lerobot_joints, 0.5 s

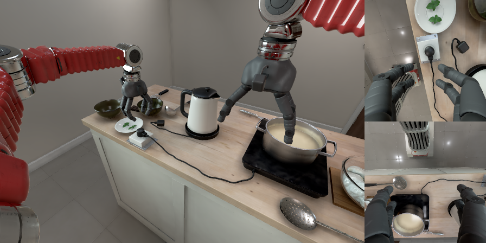R joints 114 1 -89 75 112 -97 -15, 463 86 320, 0 0 -100, 0 100 0, 126, tips 18 -74 147, 18 74 147, -18 74 147, -18 -74 147. L joints 119 66 -122 79 -79 86 -3, 509 536 174, 0 0 -100, 98 -20 0, 48, tips 18 33 147, 18 -31 146, -18 -31 146, -18 31 146. Torso joints 501. Head 33 34. Camera 96 49 544, 70 45 -56, 54 -84 0
{"right_j1.pos": 114.4, "right_j2.pos": 1.2, "right_j3.pos": -89.1, "right_j4.pos": 75.2, "right_j5.pos": 111.8, "right_j6.pos": -97.0, "right_j7.pos": -14.5, "right_grip.pos": 100, "right_thumb_x.pos": 18.4, "right_thumb_y.pos": -73.8, "right_thumb_z.pos": 146.7, "right_index_x.pos": 18.4, "right_index_y.pos": 73.6, "right_index_z.pos": 146.7, "right_middle_x.pos": -18.4, "right_middle_y.pos": 73.6, "right_middle_z.pos": 146.7, "right_ring_x.pos": -18.4, "right_ring_y.pos": -73.6, "right_ring_z.pos": 146.7, "left_j1.pos": 118.9, "left_j2.pos": 66.4, "left_j3.pos": -121.9, "left_j4.pos": 78.9, "left_j5.pos": -78.5, "left_j6.pos": 85.8, "left_j7.pos": -2.7, "left_grip.pos": 38, "left_thumb_x.pos": 18.4, "left_thumb_y.pos": 33.0, "left_thumb_z.pos": 146.8, "left_index_x.pos": 18.4, "left_index_y.pos": -31.2, "left_index_z.pos": 146.0, "left_middle_x.pos": -18.4, "left_middle_y.pos": -31.2, "left_middle_z.pos": 146.0, "left_ring_x.pos": -18.4, "left_ring_y.pos": 31.2, "left_ring_z.pos": 145.9, "t1.pos": 500.7, "pan.pos": 33.0, "tilt.pos": 33.7}

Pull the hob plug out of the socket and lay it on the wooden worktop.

{"right_j1.pos": 114.4, "right_j2.pos": 1.3, "right_j3.pos": -89.1, "right_j4.pos": 75.3, "right_j5.pos": 111.8, "right_j6.pos": -97.0, "right_j7.pos": -14.5, "right_grip.pos": 100, "right_thumb_x.pos": 18.4, "right_thumb_y.pos": -73.8, "right_thumb_z.pos": 146.7, "right_index_x.pos": 18.4, "right_index_y.pos": 73.6, "right_index_z.pos": 146.7, "right_middle_x.pos": -18.4, "right_middle_y.pos": 73.6, "right_middle_z.pos": 146.7, "right_ring_x.pos": -18.4, "right_ring_y.pos": -73.6, "right_ring_z.pos": 146.7, "left_j1.pos": 112.3, "left_j2.pos": 63.4, "left_j3.pos": -121.8, "left_j4.pos": 71.2, "left_j5.pos": -77.1, "left_j6.pos": 80.8, "left_j7.pos": 4.0, "left_grip.pos": 40, "left_thumb_x.pos": 18.4, "left_thumb_y.pos": 33.4, "left_thumb_z.pos": 147.0, "left_index_x.pos": 18.4, "left_index_y.pos": -33.3, "left_index_z.pos": 145.9, "left_middle_x.pos": -18.4, "left_middle_y.pos": -33.3, "left_middle_z.pos": 145.9, "left_ring_x.pos": -18.4, "left_ring_y.pos": 33.3, "left_ring_z.pos": 145.9, "t1.pos": 500.6, "pan.pos": 33.0, "tilt.pos": 33.7}
